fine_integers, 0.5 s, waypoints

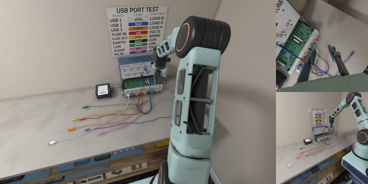R 624 -205 1030, 24 -22 -94, -69 -73 -1, 50. Base. Camera 1 115 1555, 72 -18 -67, -24 -97 0
62395,-20451,103032,27792,-11057,4732,4989,0,0,0

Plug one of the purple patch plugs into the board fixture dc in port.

51106,-24899,96360,23107,-17927,3652,4991,-15,8,0
